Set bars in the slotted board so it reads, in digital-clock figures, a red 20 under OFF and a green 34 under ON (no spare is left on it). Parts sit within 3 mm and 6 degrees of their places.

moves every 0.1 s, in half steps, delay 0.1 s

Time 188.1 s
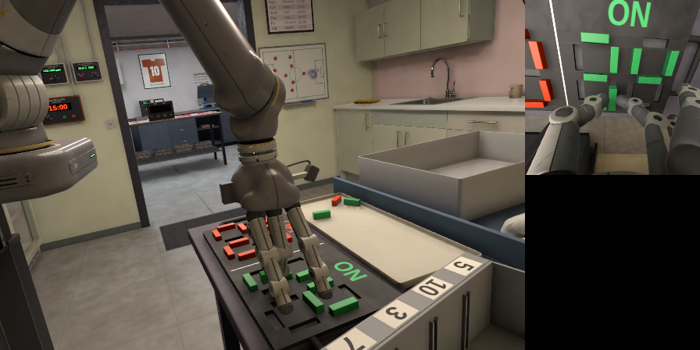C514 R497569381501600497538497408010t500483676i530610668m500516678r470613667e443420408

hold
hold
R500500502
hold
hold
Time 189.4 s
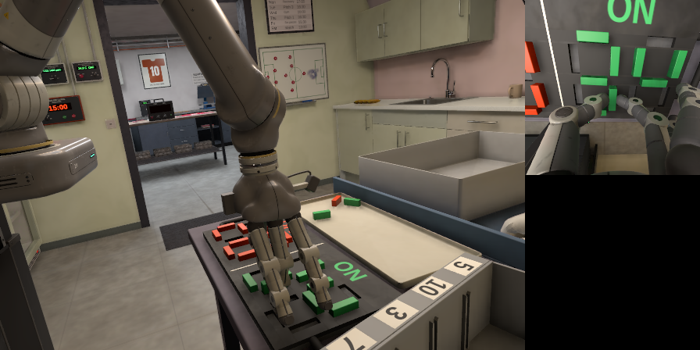C514 R497573381501600496537496407011t500482676i530610668m500516678r470613666e446423408

R500496500t500496500m500503500
R500482498t500497500
R499468496502500500500i500502499m500501500r500501499
R500474498t500499500i500508495r500506495
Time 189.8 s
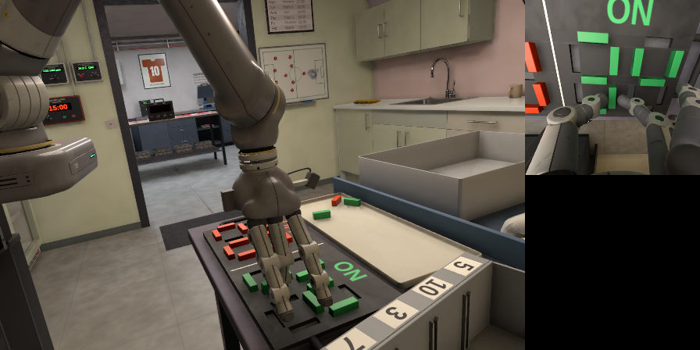C514 R498571381502600496537496407017t500479676i530610668m500519678r470613667e445422408

Rt500499500i500511492r500509493
Ri500509493r500509493
Ri500506494r500506495
R498500498500492502500t500498500i500504496m500502500r500503497
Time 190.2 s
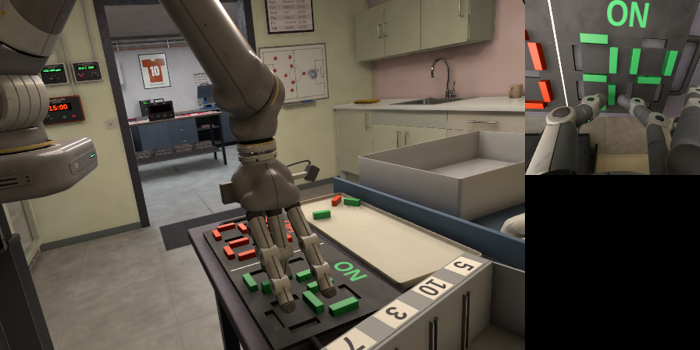C514 R498569381502600497537497407017t500479676i530621660m500519678r470622659e443420407

R500500498498456502500
R500500500498418502500t500499500r500502498
R500500502499402504500i500501499r500504496
R500500500499398504500
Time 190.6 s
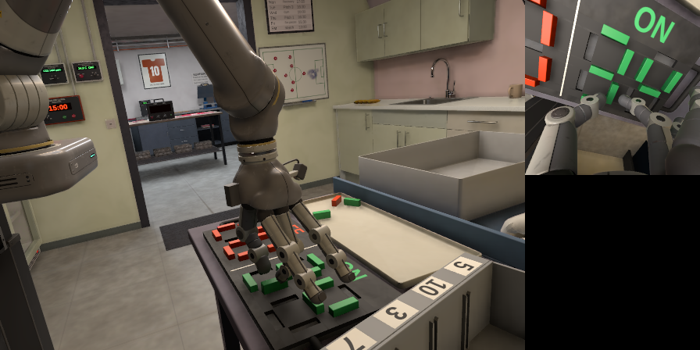C514 R497569381501600497572497431021t500477676i530624657m500521678r470622660e442420404

R500500500501398504500
R500500500501400504500
R500500498498400502500
R500502500500406502500
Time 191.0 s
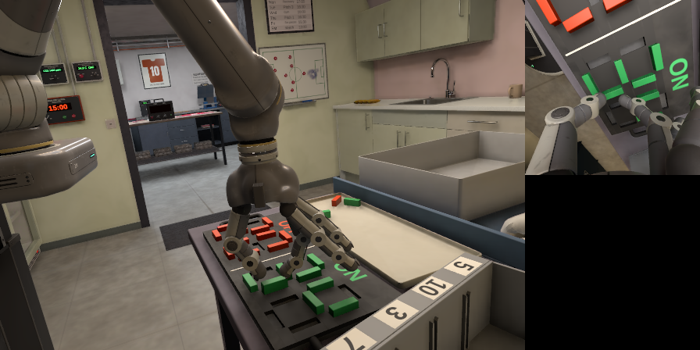C514 R497569381501600497600499503021t500477676i530624657m500521678r470622660e440420396

R498510502504442499500
R498516500507482496500
R500518500507500496500
R498518502504502499500
